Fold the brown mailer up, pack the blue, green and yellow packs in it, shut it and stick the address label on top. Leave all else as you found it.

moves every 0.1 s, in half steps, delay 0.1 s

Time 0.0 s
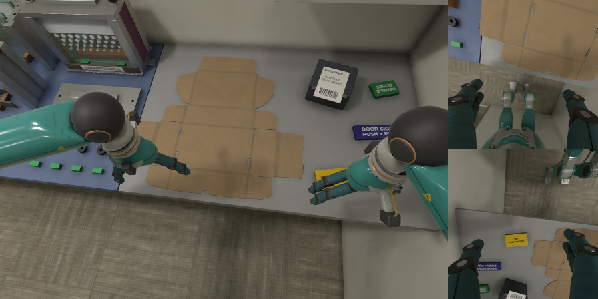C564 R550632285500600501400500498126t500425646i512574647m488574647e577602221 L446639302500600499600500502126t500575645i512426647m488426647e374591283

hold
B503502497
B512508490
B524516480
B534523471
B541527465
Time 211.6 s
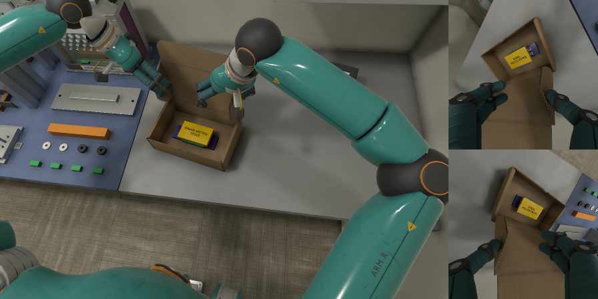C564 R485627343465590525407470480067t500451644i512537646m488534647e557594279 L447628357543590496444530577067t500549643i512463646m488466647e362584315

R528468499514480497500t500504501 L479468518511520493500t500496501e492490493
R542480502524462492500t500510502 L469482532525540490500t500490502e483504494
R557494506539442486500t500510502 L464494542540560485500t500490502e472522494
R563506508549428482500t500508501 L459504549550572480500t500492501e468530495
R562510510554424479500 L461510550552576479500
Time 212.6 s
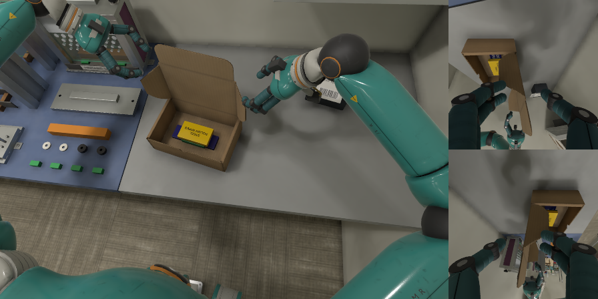C564 R507629348440571537473526407056t500463645i512536646m488535647e575611263 L434631376570571487543475587056t500537645i512464647m488465647e358601318

R502516505511480506500 L500516506506520489500
hold
hold
R500500500501500498500
hold
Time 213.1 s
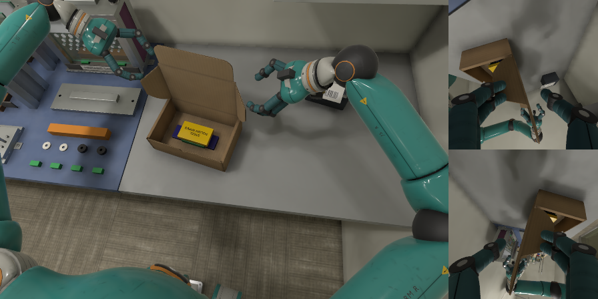C564 R507631348435568535481530407055t500463645i512536646m488535647e575614263 L434633376572568482549470582056t500537645i512464647m488465647e361603320

R498500499502498501500t500504500i500496500m500496499 L500500500501500498500t500496500i500504500m500504500
R488504498506494500500t500505500i500495500m500495499 L506504494506506496500t500495500i500505500m500505500
R474510495513490498500t500505500m500495500 L513510488512512491500t500495500i500505500m500505500
R460512498516486497500t500505500i500495500m500496500 L524510481512516490500t500495500i500505500m500505500
R452510504513486498500t500505500i500496500m500496500e487510519 L536510477509514493500t500495500i500505500m500505500
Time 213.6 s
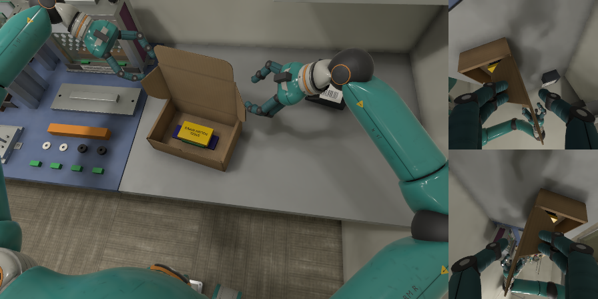C564 R503633348434566536486536408046t500468645i512532646m488530646e574616264 L436634374573565482552463577046t500532646i512469647m488470647e359605319

R452508508504494501500t500505500i500496500m500496500e483504524 L542508477501506496500t500495500i500505500m500505500
R455506512494506506500t500505500i500496500m500496500e483498524 L539506480493494502500t500495500i500506500m500505500
R464506512487516508500t500505500i500496500m500496500 L533506484483484505500t500495500i500506500m500505500
R473506509481522510500t500505500i500496500m500501501 L527508489479478505500t500495500i500506500m500501500
R480506508479526511500t500505500i500496500 L522508493477474504500t500495500i500506500m500499500
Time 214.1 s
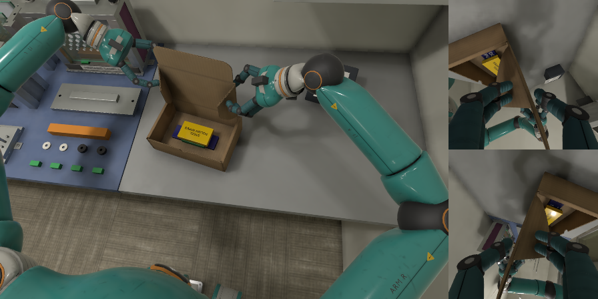C564 R492634350432564536482533407033t500475645i512526646m488525646e571616269 L446636369574564480550468581032t500525646i512477647m488476647e360606320

R487508508479528511500t500505500i500496500 L514506497477472504500t500495500i500506500
R491508507481526512500t500499500i500496500 L511506500477474504500t500495500i500506500
R494506504481524510500i500496500 L508506501479478505500t500495500i500506500
R497506503487518508500i500496500 L506504500486482503500t500498500i500501500
R499504504492512505500i500496500 L504504499490488503500t500494498i500505498m500505499
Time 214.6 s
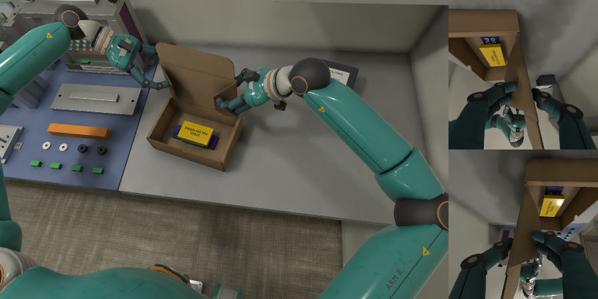C564 R489636352434564540457511410030t500476646i512520646m488528647e570615269 L449637369575564485529488595023t500519646i512484647m488474647e359605319

Ri500496501 Lm500506499
Ri500496501 Lt500492497i500506498m500507499
Ri500495500 Lt500492497i500506498m500506498
Rt500506498i500496498m500495499 Lt500491497i500507498m500506499
Lt500492497i500507498m500505499
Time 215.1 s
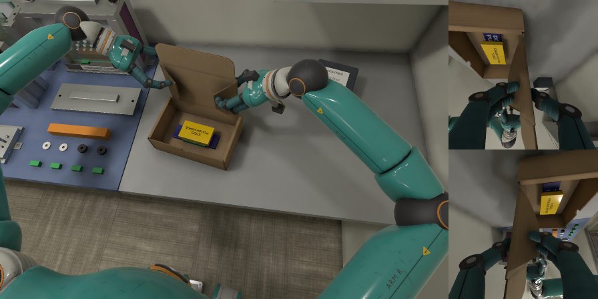C564 R489636352435564540455509411027t500477645i512515647m488528647e570615269 L449638369575564485527491596014t500514644i512487646m488480645e359605319

Rm500495499 Lt500492497i500508497
Rt500505499i500497499m500495499 Lt500492497i500509497m500505499
Rt500505499i500496499m500494499 Lt500492497i500510497m500505499
Rt500506499i500495499 Lt500491497i500510497m500505499
Rt500506498i500494498m500494498 L499500502t500490497i500511496m500505499
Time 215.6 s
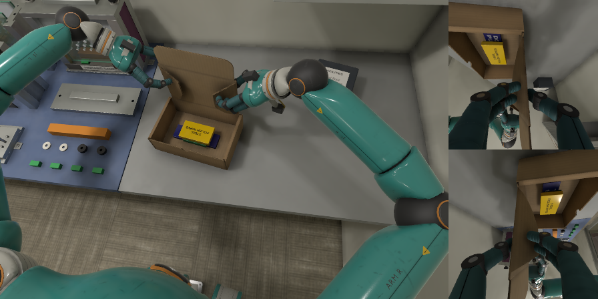C564 R489636352434564540455509411019t500482644i512513646m488523646e570615270 L449638369575564485527491596006t500510643i512489646m488485645e359605319

Rt500507498i500493498m500494498 Lt500490496i500512495m500505498
Rt500508498i500493498m500494499 Li500513495m500506498
Rt500508497i500493498 Lt500490496i500515494m500507498
Rt500509497i500492498m500495500 Lm500507498
Rt500509497i500491497m500495499 Lt500488495i500516493m500507497
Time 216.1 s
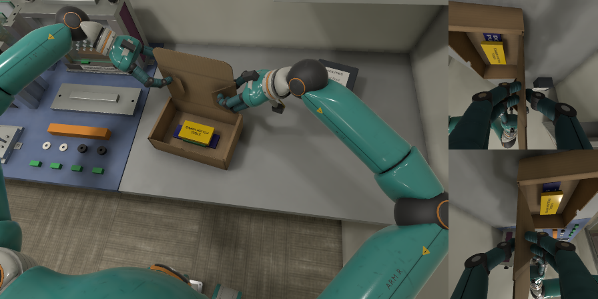C564 R489636352435564540455509411011t500486644i512510645m488518645e570615270 L449638369575564485527491596002t500508643i512490646m488488644e359605319

Rt500510496i500490496m500495498 Lt500487494i500517493m500508497
Rt500511496i500489496m500495499 Lt500486493i500518492m500509496
Ri500489496m500494498 Lt500485493m500510496
Rt500510496i500488495m500494498 Lt500484492i500519491m500511495
Rt500511495i500486494m500494498 Li500520491
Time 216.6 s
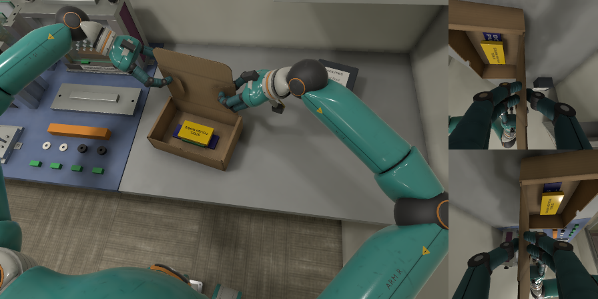C564 R489636352434564540455509411002t500490643i512508645m488511644e570615270 L449638369575564485527491596001t500508644i512491646m488488644e359605319

Rt500506497i500492497m500497499 Lt500491496i500511496m500507498
Rt500501500i500499500m500501500 Lt500499500i500501500m500501500
Rt500499500i500502500m500502500 Lt500501500i500499500m500499500
Rt500498500i500503500m500504501 Lt500503500i500497500m500497500
Rt500497499i500504499m500504500 Lt500503499i500497499m500496499
Rt500493500i500511500m500509501 Lt500508499i500491499m500492500
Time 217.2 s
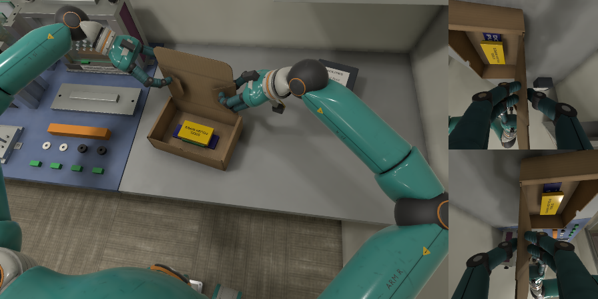C564 R489636352435564540455509411012t500485644i512511645m488516644e570615269 L449638369575564485527491596010t500513644i512487646m488484644e359605319

Rt500483501i500521501m500519502 Lt500511500i500489499m500489501
Rt500481501i500517501m500521502 Lt500512501i500492500m500488502
Rt500487501m500519501 Lt500510501m500490502
Rt500497500m500513500 Lt500502501m500493502
Lm500496501
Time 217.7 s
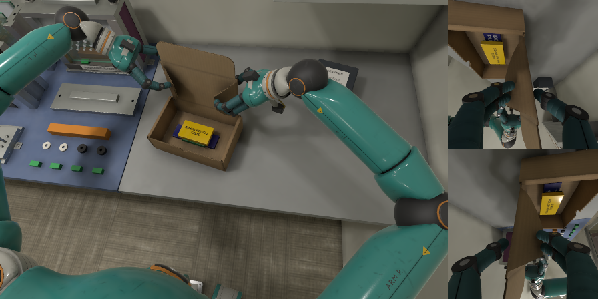C564 R489636352435564540455509411051t500467645i512530646m488540646e570615269 L449638369575564485527491596035t500526645i512478646m488469647e359605319

Rt500502500m500503500 Lt500497500m500499500
Rm500499500 Lm500501500
Rm500496500 Lm500502500
Rm500495500 Lm500503499
Rm500493500 Lm500504499
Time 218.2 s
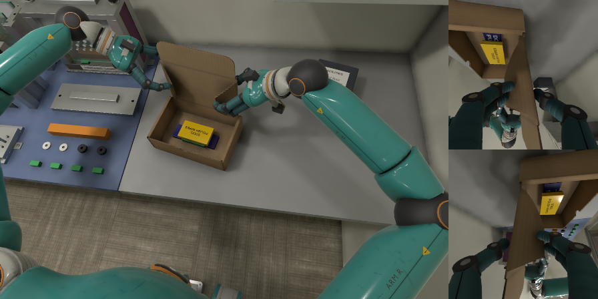C564 R489636352434564540455509411049t500469645i512530646m488540646e570615269 L449638369575564485527491596032t500523645i512478646m488470647e359605319

Rm500493501
Rm500493501 Lm500501500
Lt500494498i500503499m500504499
Rm500495500 Lt500493498i500504499m500505499
Rm500495499
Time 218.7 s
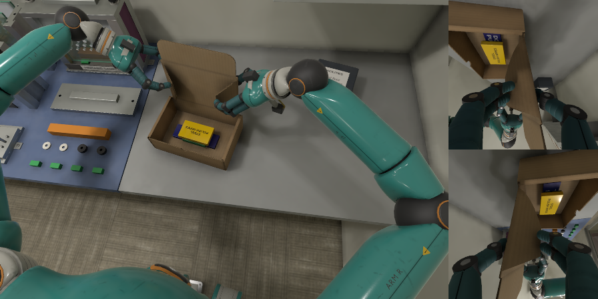C564 R489636352435564540455509411046t500469645i512530646m488534647e570615269 L449638369575564485527491596026t500520644i512481645m488473646e359605319

Li500503500
Lt500497500m500504500
Lt500498500
R503500499 L498500499t500499500m500503500
R506498496m500499500 L494500498t500499500m500502500
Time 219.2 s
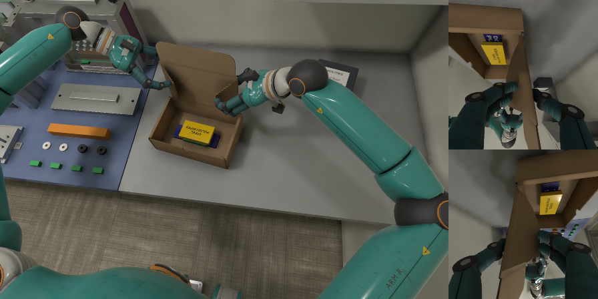C564 R489636352435564540455509411045t500469645i512530646m488532646e570615269 L449638369575564485527491596023t500519645i512483646m488475646e359605319

R510498491 L487500500
R516498485 L477498500
R525496479m500499500 L467496503m500501500e483488489
R535494479t500504500i500497500m500496500 L461496507t500499500i500499501e481490487
R538484482499500497500t500507499i500495499m500494499 L461486514
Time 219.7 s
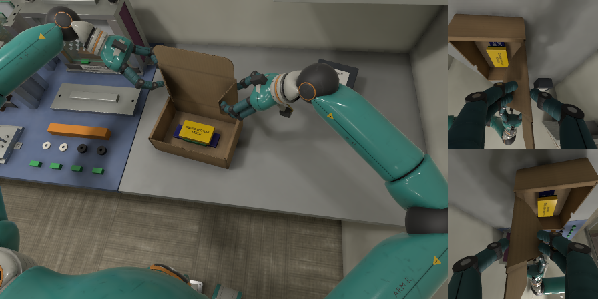C564 R495635348435564540455509411044t500469645i512530646m488531647e574614264 L442637369575564485527491596023t500519645i512483646m488475646e355603317

R535466485495502490500t500500501i500501500m500499500 L465472521t500503500i500496500
R526444492488500485500t500497500i500502500 L475450523t500505500i500496500m500502500
R518436498481496482500 L487434519
R508438503473492482500 L503428510m500502500
R500450506461488484500 L520434499501500498500
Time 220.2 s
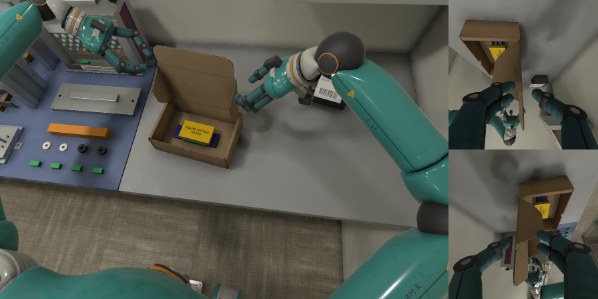C564 R502621346444579525459500409044t500469645i512530646m488530647e570603268 L437621374575564485527491596028t500523645i512479646m488478646e359599318

R494464506459488490500 L534450489501504498500
R492474505467490492500 L547474483503508497500
R494484504479492494500 L554492479504510495500
R497494501491496497500 L558498476504510495500
L552500479504508495500
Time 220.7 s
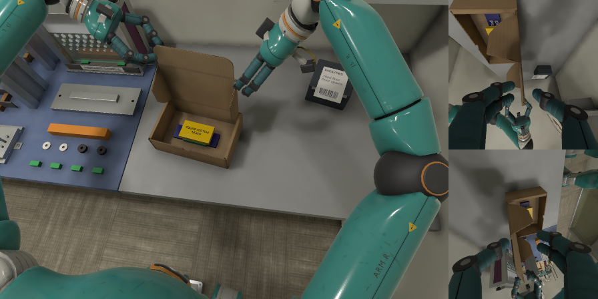C564 R501616346448585503465482408044t500469645i512530646m488530647e556596280 L451616369576562481534487593028t500524645i512479646m488478646e364597320

L543500481503506497500
R500500500 L527500491503504497500
L512500496
hold
hold
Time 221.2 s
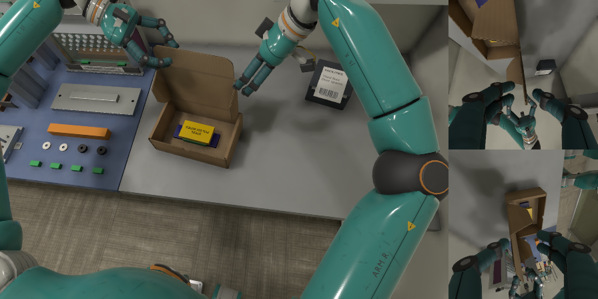C564 R501616346448585503465482408044t500469645i512530646m488530647e556596280 L456616367577561480536485592028t500524645i512479646m488478646e366597321

L505500498497498501500t500498500i500502500m500503500
R499500502 L514500497t500496500i500504500m500504500
L523500496496496501500m500504500
R499500502 L527500497495494502500t500496500i500504500m500504500
R499500504 L523498496495496502500t500496500i500504500m500504500
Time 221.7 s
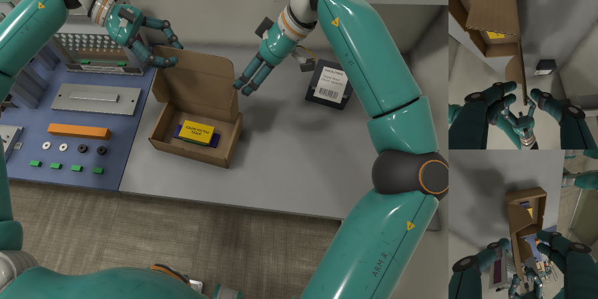C564 R500616347448585503465482408044t500469645i512530646m488530647e556596281 L461616366577561481533489594019t500519645i512483646m488483646e369597322

R499500504500498500500 L518498498497496501500i500504500m500504500
L509502499t500497500i500504500m500504500
R497502501 Lt500497500i500504500m500504500
R497502503 Lt500497500i500504500m500504500
R499500504500498500500 Lt500497500i500504500m500504500
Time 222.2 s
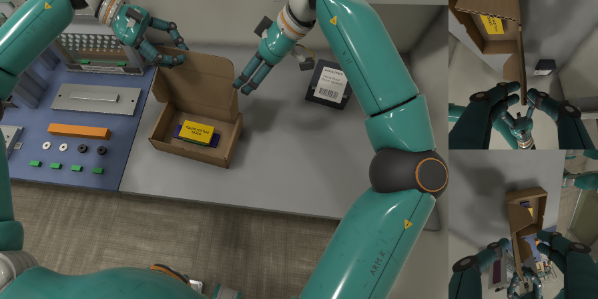C564 R500616347448585503466482408044t500469645i512530646m488530647e555596281 L463616366577561481532489594009t500514645i512489646m488488646e370597322

R499500502 Lt500497500i500504500m500504500
R497500501 Lt500497500i500504500m500504500
Lt500497500i500505500m500505500
R499500504 L498500499505500498500t500496501i500505500m500505500
R499500504503498499500 L497500497517500493500t500497499i500503499m500502499e474496490
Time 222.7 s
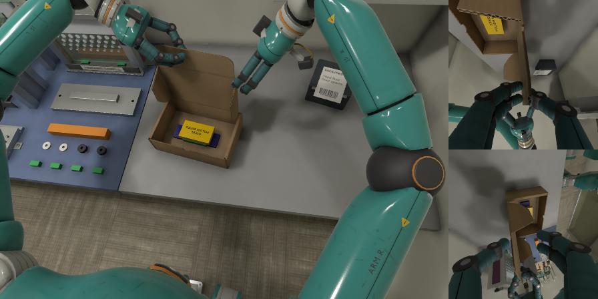C564 R500616348448585502467482408044t500469645i512530646m488530647e554596282 L463616366578561483531486594001t500511646i512492647m488494647e369597322

R499500504 L498502493529500489500t500488494i500510495m500508496
R499500502 L498504489539500486500t500479487i500517490m500515491
L496504488544500484500t500477486i500520489m500516491
R499502502 L494508487543500486500t500477486i500522489m500515492
R499502504500498500500 L493512485541500485500m500514493
